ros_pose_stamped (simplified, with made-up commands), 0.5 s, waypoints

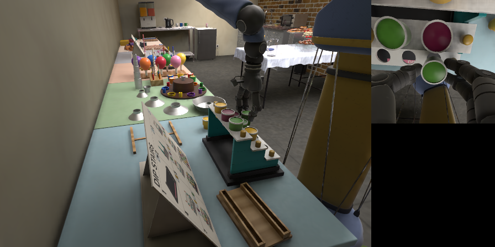R 472 -249 159, 0 1 -100, -47 -88 -1, 38, tips 0 -31 176, 15 30 178, -15 30 178. Base. Camera 1178 183 543, -57 -67 -47, -75 66 -3
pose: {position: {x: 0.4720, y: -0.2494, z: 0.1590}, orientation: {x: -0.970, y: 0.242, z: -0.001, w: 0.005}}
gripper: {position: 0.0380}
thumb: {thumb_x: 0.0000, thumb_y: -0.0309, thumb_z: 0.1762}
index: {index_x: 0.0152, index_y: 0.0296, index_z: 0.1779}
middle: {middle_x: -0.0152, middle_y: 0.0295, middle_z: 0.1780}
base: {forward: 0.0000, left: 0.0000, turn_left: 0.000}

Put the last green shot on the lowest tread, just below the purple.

pose: {position: {x: 0.4722, y: -0.2503, z: 0.1447}, orientation: {x: -0.970, y: 0.242, z: -0.003, w: 0.006}}
gripper: {position: 0.0231}
thumb: {thumb_x: 0.0000, thumb_y: -0.0238, thumb_z: 0.1743}
index: {index_x: 0.0152, index_y: 0.0247, index_z: 0.1768}
middle: {middle_x: -0.0152, middle_y: 0.0235, middle_z: 0.1763}
base: {forward: 0.0000, left: -0.0001, turn_left: 0.000}
